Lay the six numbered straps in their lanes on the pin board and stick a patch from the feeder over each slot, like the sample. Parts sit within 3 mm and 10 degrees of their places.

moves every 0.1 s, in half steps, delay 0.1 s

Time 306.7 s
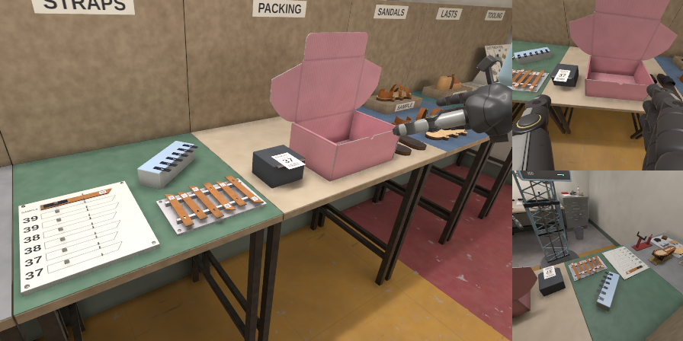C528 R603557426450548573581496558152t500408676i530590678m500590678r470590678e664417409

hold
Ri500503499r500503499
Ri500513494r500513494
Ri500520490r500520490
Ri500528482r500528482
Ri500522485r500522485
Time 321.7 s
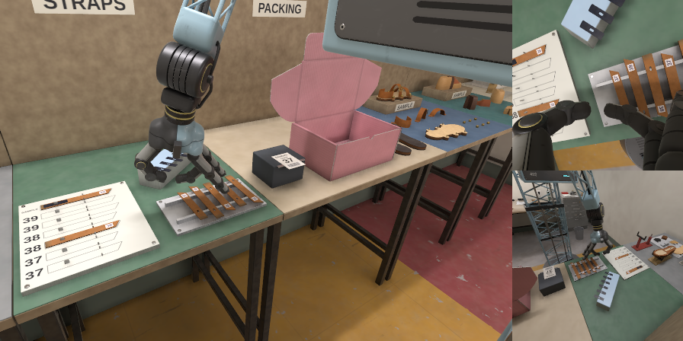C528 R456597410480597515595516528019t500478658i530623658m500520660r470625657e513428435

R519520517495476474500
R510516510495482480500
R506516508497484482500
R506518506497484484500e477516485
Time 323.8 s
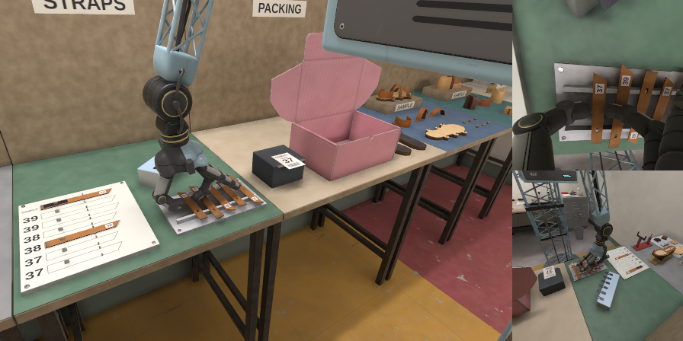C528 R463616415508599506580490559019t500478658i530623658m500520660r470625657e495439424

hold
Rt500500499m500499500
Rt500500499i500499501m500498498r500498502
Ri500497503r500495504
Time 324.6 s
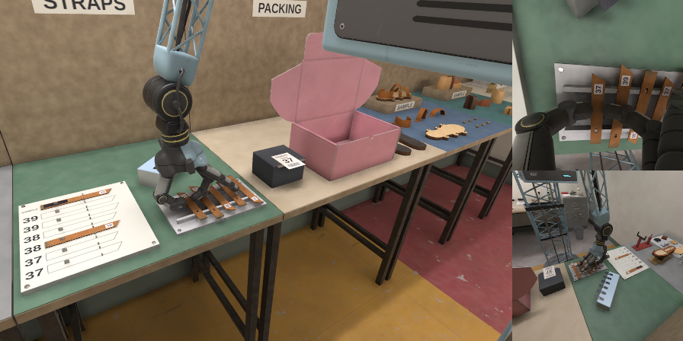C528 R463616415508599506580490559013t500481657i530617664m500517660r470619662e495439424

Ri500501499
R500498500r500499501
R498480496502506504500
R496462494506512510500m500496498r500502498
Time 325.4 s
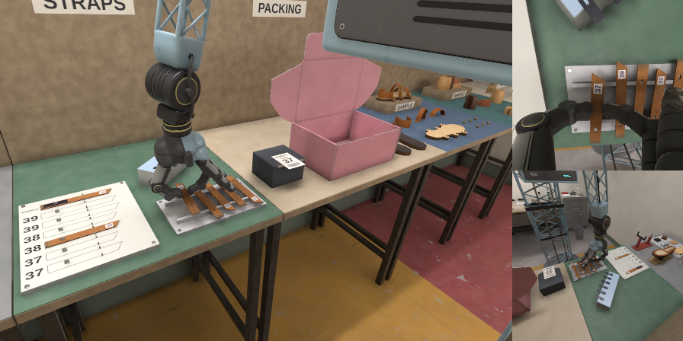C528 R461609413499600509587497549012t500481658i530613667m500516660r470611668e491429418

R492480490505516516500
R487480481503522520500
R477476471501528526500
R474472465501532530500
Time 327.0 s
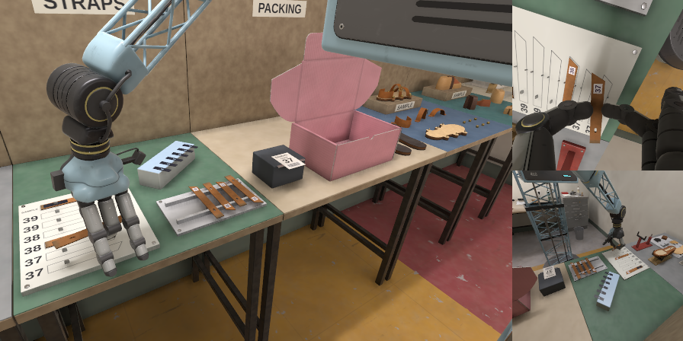C528 R426605372488599501571509430012t500481658i530613667m500516660r470611668e504465434

R485540483485530471500
R492536490491518482500
R498524498496508492500
R500508500
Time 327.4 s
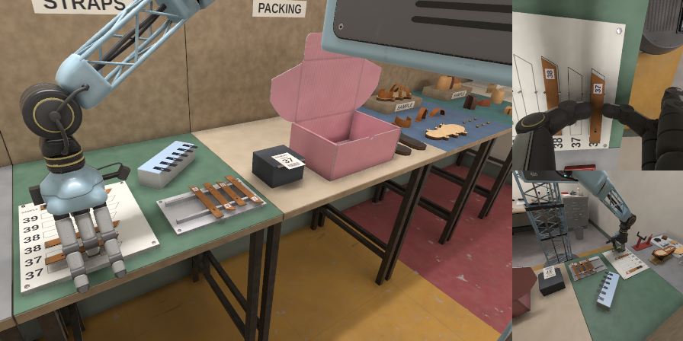C528 R424613368506599491556489418012t500481658i530613667m500516660r470611668e498476428

hold
hold
R502502500t500502498m500498499
R502504500
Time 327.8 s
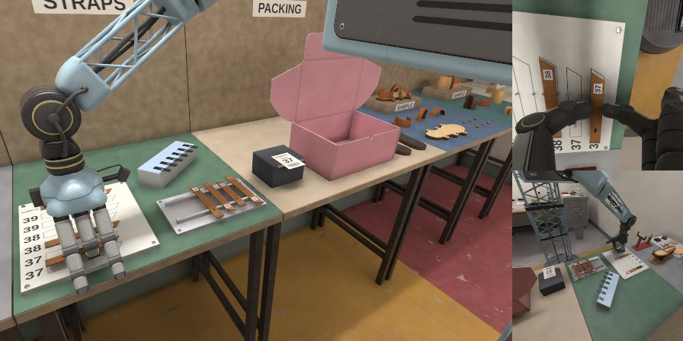C528 R424613368506599491556489418012t500481658i530613667m500516660r470611668e497477428

R502504500
R502504500e504508502
R502508500
R500508500
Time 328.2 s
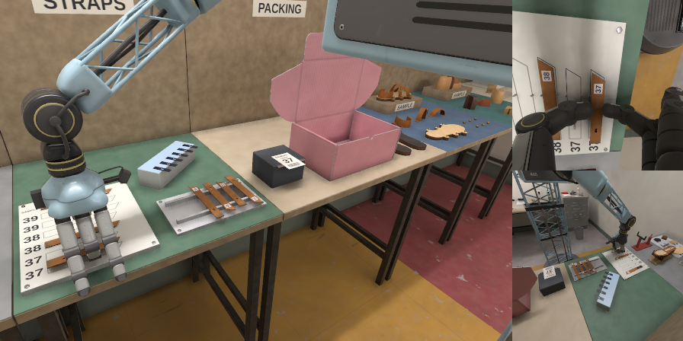C528 R424615368506599491556489418012t500481657i530613667m500516660r470611668e498479428

R498508500
R500508500
hold
hold
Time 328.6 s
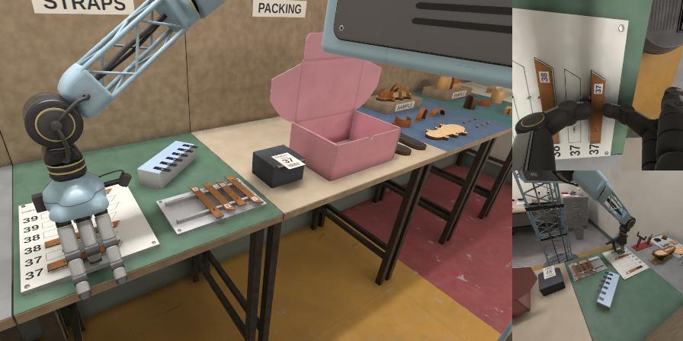C528 R424616369506599491556490418012t500481657i530613667m500516660r470611668e497480427

hold
Rt500501500i500502499m500498500r500503498
Rt500501500i500501500m500499500r500501500
Rt500499500m500501500
hold
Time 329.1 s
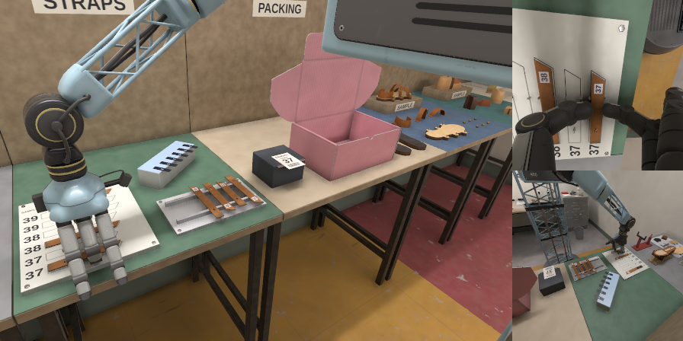C528 R424616369506599491556490418012t500481657i530614666m500516661r470611668e497480427

Rt500498500m500502500r500498501
Rt500497500i500504497m500503500r500503498
Ri500507494r500509493
Ri500506495r500511491
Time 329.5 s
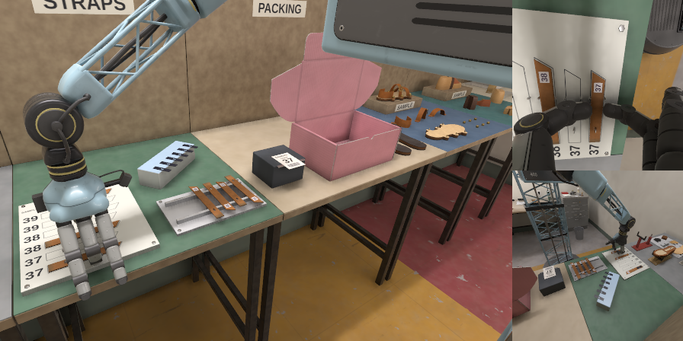C528 R424616368506599491556490418016t500479657i530614666m500519661r470612667e497480427

Rt500499501i500505496r500510492
Ri500505496r500507494
hold
Ri500505496
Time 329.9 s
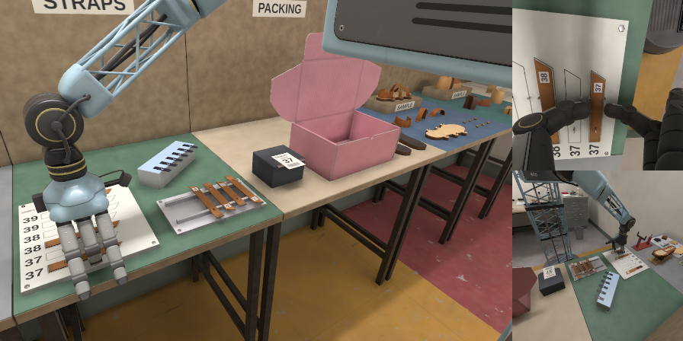C528 R424616368506599491556490418019t500478658i530619662m500520661r470623659e497480427

Ri500505496r500503497
Ri500505495
hold
R502486500502498502500i500503497
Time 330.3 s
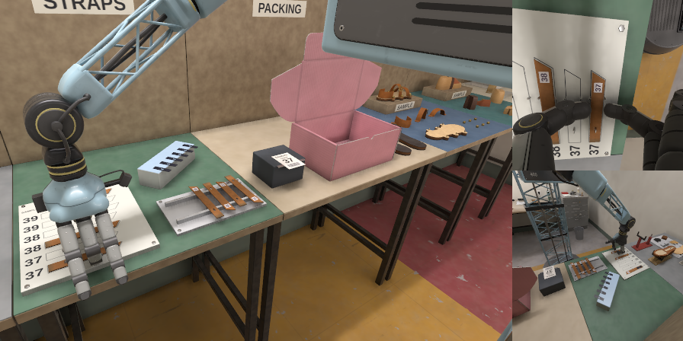C528 R424616368506599491556490418019t500478658i530622660m500520661r470622660e497480427

R506464502502494506500i500505496
R512444511507484516500
R523438521515470529500i500504496e534422536
R535438530518460535500i500501499e546420540
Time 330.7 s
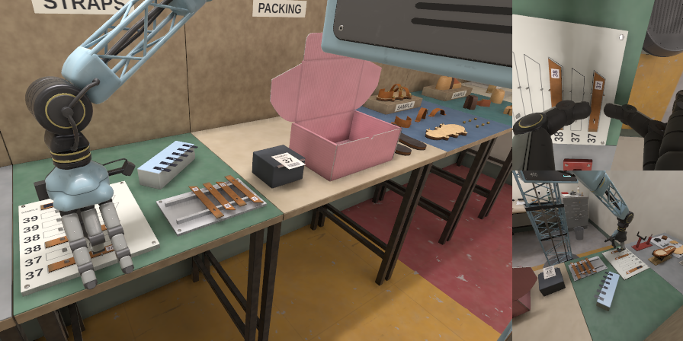C528 R425608370498600496564498423019t500478658i530624657m500520661r470622659e499473430

R542444536520456533500e554428541
R552450547525454529500
R561456555527452523500
R571462566529452515500
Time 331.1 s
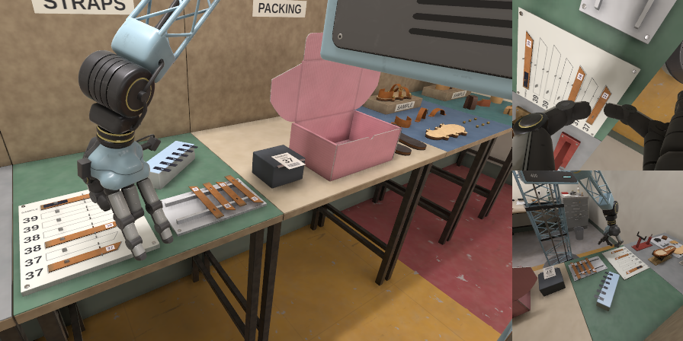C528 R435596379474596508582527450019t500478658i530625657m500520661r470622659e510457439

R577476572530452507500
R576486576526452497500
R576496578523452487500
R574506576519452477500
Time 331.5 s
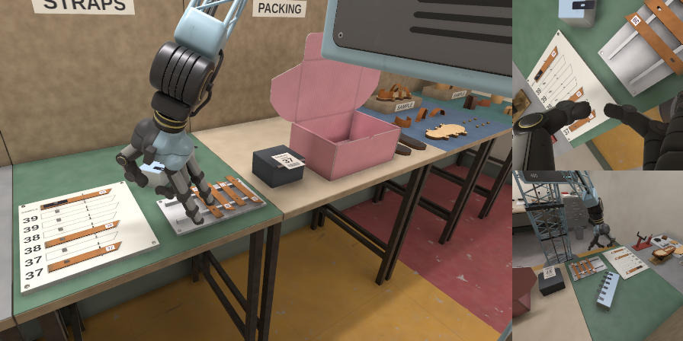C528 R453592397466593516593535494019t500478658i530625657m500520661r470622659e523439444

R573516574514452467500
R561522565508456464500
R544526552504462466500
R534526542500468468500
